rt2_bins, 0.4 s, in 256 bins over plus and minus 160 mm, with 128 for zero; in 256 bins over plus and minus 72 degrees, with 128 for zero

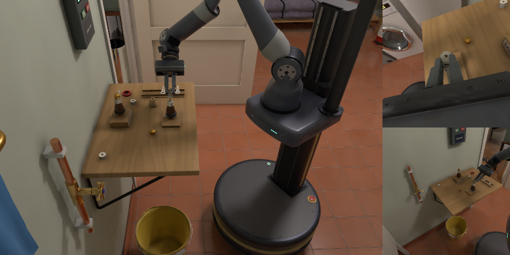R 446 -226 117, 46 69 -56, 83 -55 0, 14. Base. Camera 950 648 783, -43 -63 -65, -82 57 -1

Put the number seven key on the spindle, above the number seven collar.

0 131 131 126 128 128 128 254 128 128 128
